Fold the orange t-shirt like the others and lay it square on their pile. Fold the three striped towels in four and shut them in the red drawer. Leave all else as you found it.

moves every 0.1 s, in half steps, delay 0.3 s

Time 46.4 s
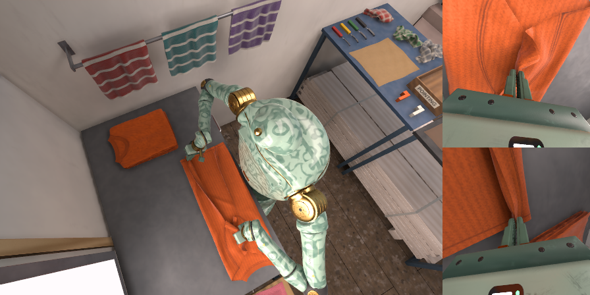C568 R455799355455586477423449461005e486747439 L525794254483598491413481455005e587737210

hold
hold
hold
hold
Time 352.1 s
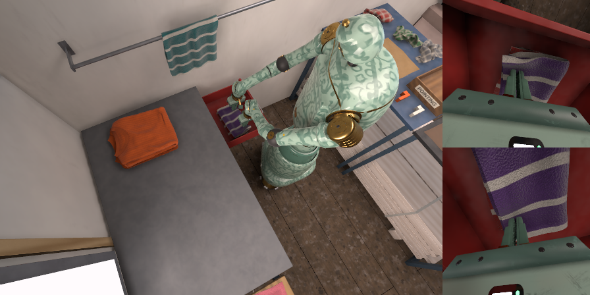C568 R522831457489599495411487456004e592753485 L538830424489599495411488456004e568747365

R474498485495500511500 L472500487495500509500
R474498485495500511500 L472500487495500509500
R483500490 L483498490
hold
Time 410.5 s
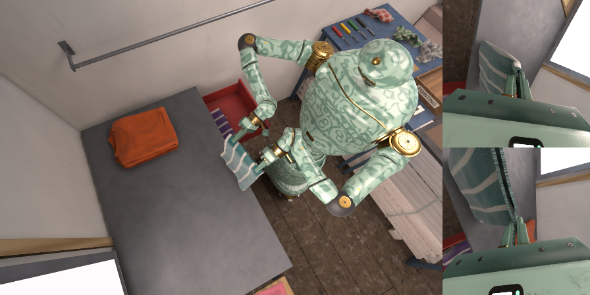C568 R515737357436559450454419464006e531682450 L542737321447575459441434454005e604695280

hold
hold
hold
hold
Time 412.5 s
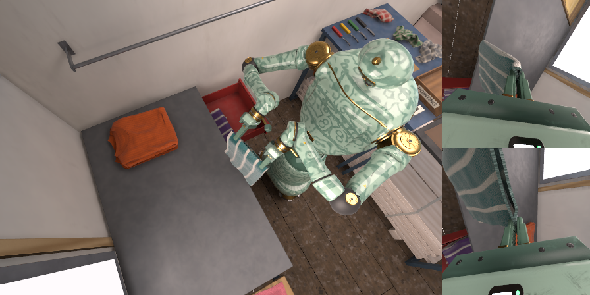C568 R516732357440562449453421460006e541727450 L544732323453579460440438449005e604689280

Re525534479
R502498501
R502498501500500500500
hold
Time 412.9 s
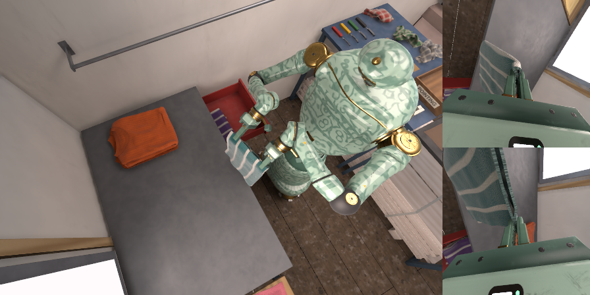C568 R516732357440561449453421460006e549740443 L545732323453579460440438449005e604689280

R500498500
B500499496
B500498487
B501496474
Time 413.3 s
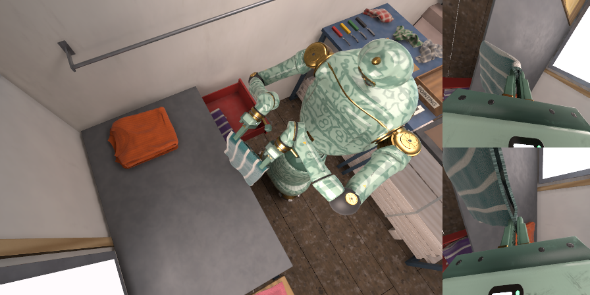C568 R516732357439561449453421461006e549740443 L544732323453579460440438449005e604689280

B501493461
B501491449
B501490440
B501488432
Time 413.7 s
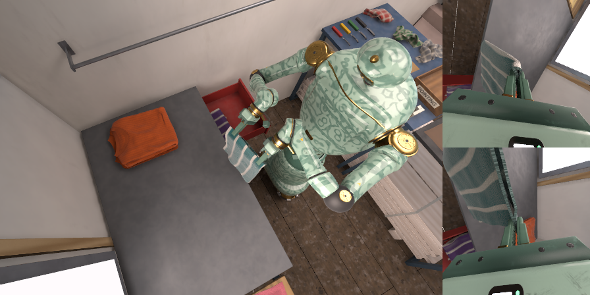C568 R513732367436561454450421464006e552740452 L539732331450579464436438454005e595689285

B501487428
B501487425
B501487425
B501487427
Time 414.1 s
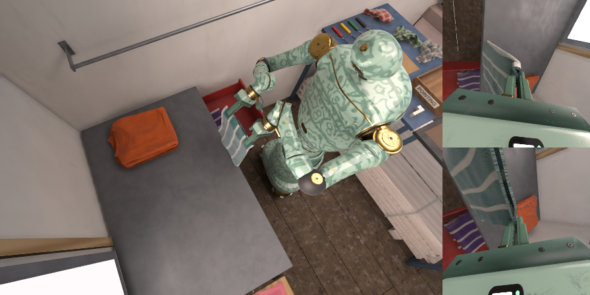C568 R509732399428561467444421474006e563740474 L527732359444579474429438467005e573689302

B501488430
B501489437
B501491446
B501493457
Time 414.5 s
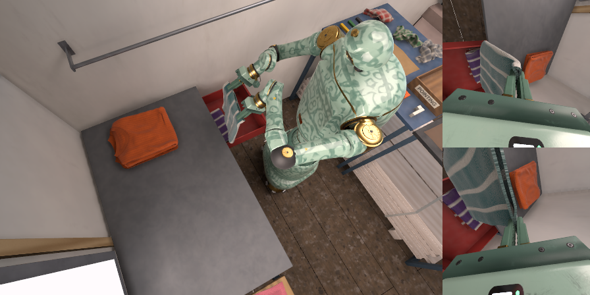C568 R512732434423561483440421487006e581740495 L521732391440579487423438483005e553689325

B500495469
B500497482
hold
hold
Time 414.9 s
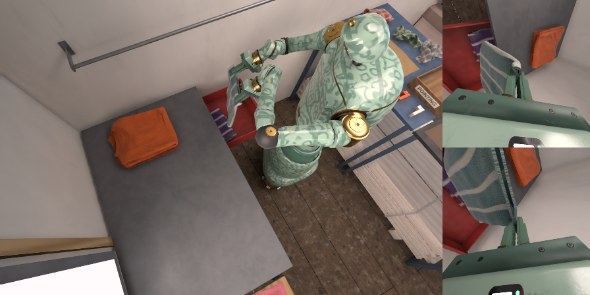C568 R517732455421561494439421495006e594740506 L520732411439579495422438494005e543689342

hold
hold
hold
hold
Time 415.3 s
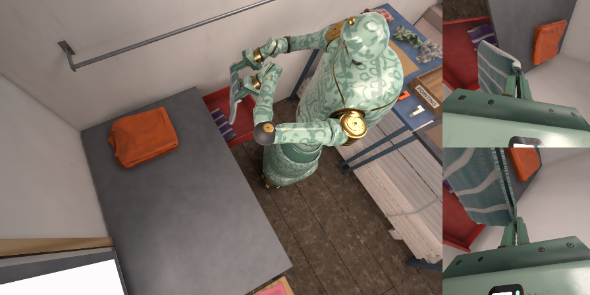C568 R518732456421561495439421496006e595740507 L520732412438579496421438495005e543689343

hold
hold
hold
hold
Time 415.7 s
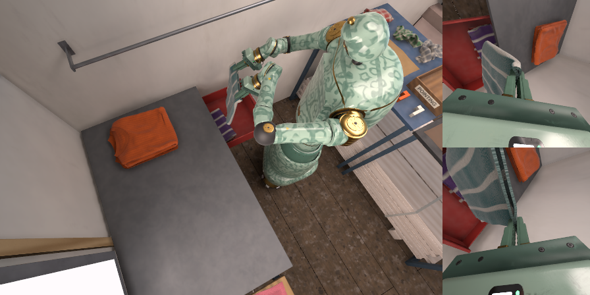C568 R518732456421561495439421496006e595740507 L520732412438579496421438495005e543689343

hold
hold
hold
hold
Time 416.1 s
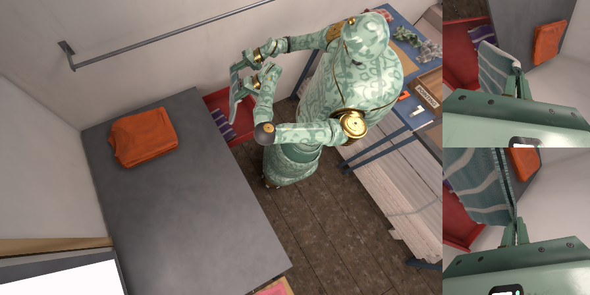C568 R518732456421561495439421496006e595740507 L520732412438579496421438495005e543689343

hold
hold
hold
hold
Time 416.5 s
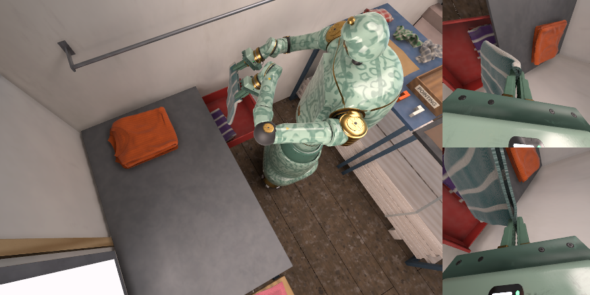C568 R518732456421561495439421496006e595740507 L520732412438579496421438495005e543689343

hold
hold
hold
hold
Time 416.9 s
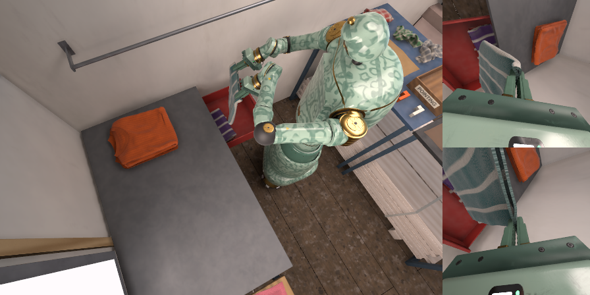C568 R518732456421561495439421496006e595740507 L520732412438579496421438495005e543689343

hold
hold
hold
R505508503501492494500 L517508506501492494500
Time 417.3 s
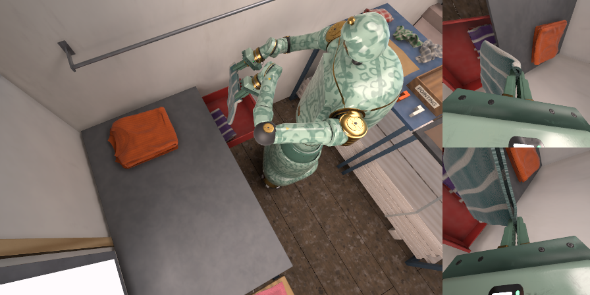C568 R518732456421561495439421496006e595740507 L520732412438579496421438495005e543689343

R507516509503486490500 L534516513503486490500
R510522513502484488500 L541520518502484488500
R512524510502482486500 L543522518502482486500
R513526508502482486500 L541524516502482486500
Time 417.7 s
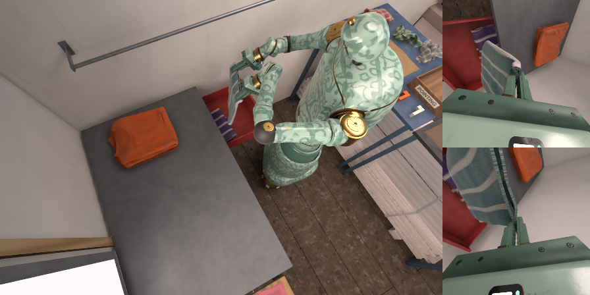C568 R518734457424564492436424492006e596739509 L523734413442581494420441490005e543687346

R514526510502482488500 L539526517502482486500
R514528512502482488500 L541528516502482486500
R514530514502482486500 L541530516502482488500
R516532514504484485500 L539532519504486487500e501518522
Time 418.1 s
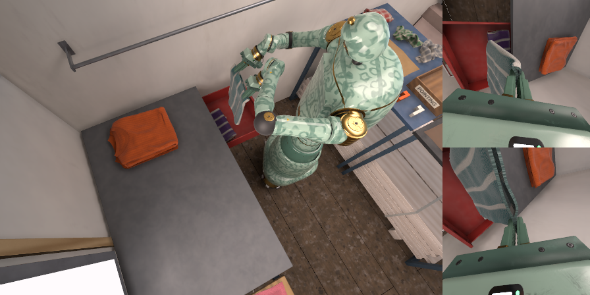C568 R521740459432572483431430482006e600737514 L532740417451586488416450478005e543685354

R516532514504486487500 L537532519506488485500e503528520
R516536516506488487500 L535534521506488485500
R519538518507490489500 L536536523506490485500
R521542517507490489500 L536542525508490485500
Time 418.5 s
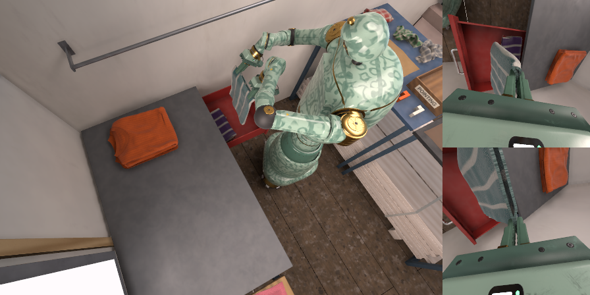C568 R524747462442578477427438472006e603736518 L540747421462591485415459468005e544688360

R521542517507490489500 L532542524508490487500
R520542515504490487500e517506506 L531542520506490487500
R522542513505490489500 L531542518506490487500
R520542511505492491500 L531542516507492489500
